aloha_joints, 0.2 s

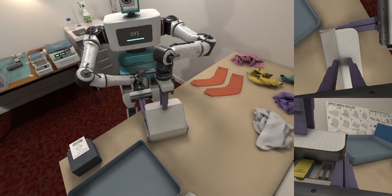R joints 73 13 -119 112 -7 -99 117, 515 -22 98, 96 3 -28, 3 -100 -1, 2. L joints 85 19 -74 83 80 -102 -27, 519 75 180, 7 0 -100, -100 -3 -7, 28. Torso joints 366. Base. Camera 935 -40 676, -70 6 -71, 17 98 -8
[1.484, 0.335, -1.292, 1.445, 1.397, -1.774, -0.468, 0.22, 1.282, 0.229, -2.072, 1.953, -0.124, -1.723, 2.038, 0.01, 0.366, 0.000, 0.000, 0.000]

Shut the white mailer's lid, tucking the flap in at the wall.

[1.462, 0.315, -1.308, 1.381, 1.387, -1.758, -0.501, 0.22, 1.283, 0.231, -2.069, 1.958, -0.121, -1.721, 2.039, 0.00, 0.365, 0.000, 0.000, 0.000]
